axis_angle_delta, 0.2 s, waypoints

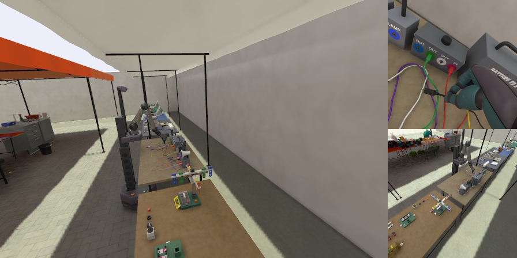R 447 -53 99, 1 9 -100, 100 -10 0, 0, tips 17 42 126, 17 52 126, 6 45 63, -10 43 56, -22 42 51. Base. Camera 226 -2296 882, 28 92 -27, 95 -30 -5

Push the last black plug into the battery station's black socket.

position: -0.7 -1.5 0.2; rotation: 0.98 -0.12 -0.15 10.2; gripper: 0.0; thumb: 0.1 3.2 -1.5; index: 0.6 -3.1 -1.6; middle: 0.0 0.0 0.1; ring: 0.0 0.0 0.0; little: 0.1 -0.2 0.1
base: 0.0 0.0 0.0
